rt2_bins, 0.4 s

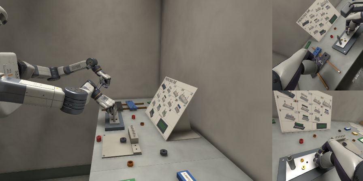R 604 92 840, 32 20 -93, 64 -76 5, 0, tips 15 37 124, 16 55 126, 6 45 64, -10 42 58, -22 41 52. L 593 358 944, 0 0 -100, -88 47 0, 0, tips 35 -65 102, 21 -42 64, 6 -41 64, -10 -38 59, -22 -38 55. Base. Camera 431 -903 1209, 30 93 -22, 95 -31 0

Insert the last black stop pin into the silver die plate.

0 128 128 128 128 128 128 215 128 118 128 127 139 128 128 129 131 128 127 131 128 128 130 128 128 128 128 128 128 255 128 128 128 128 128 128 128 128 128 128 128 128 128 128 128 128 128 128
